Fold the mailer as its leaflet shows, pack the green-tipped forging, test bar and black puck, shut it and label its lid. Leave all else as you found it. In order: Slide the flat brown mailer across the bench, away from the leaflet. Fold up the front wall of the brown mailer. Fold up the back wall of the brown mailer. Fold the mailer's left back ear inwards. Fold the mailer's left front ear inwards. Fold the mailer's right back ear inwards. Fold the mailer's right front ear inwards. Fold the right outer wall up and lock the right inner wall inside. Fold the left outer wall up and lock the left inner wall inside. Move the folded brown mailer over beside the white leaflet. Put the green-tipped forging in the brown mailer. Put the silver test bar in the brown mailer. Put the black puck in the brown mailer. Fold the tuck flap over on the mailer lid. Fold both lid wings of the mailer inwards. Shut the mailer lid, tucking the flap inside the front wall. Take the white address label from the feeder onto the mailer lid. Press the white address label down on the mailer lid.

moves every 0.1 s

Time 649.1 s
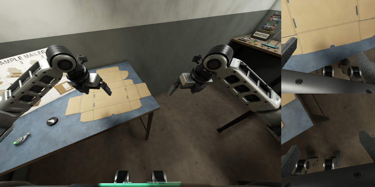C549 R548592329490597524599507513110e604570274 L446591329510596525599493487110e390569273 E500549

B500500573
B500500568
B500500563
B500500557
B500500551
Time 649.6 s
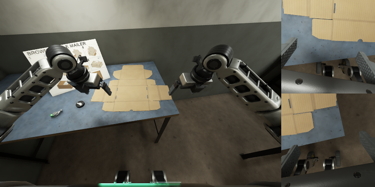C549 R548592329490597524599507513110e604570274 L446591329510596525599493487110e390569273 E500549

R501500500 B500500545
B500500538
L501500501 B500500529
B500500521
R501500500 B500500513
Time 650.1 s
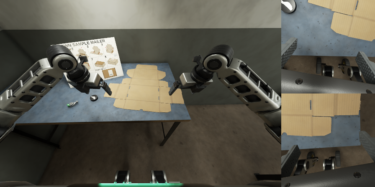C549 R548591329490596524599507513110e604570274 L446591329510596525599493486110e390569274 E500549

R501500499
hold
hold
hold
hold
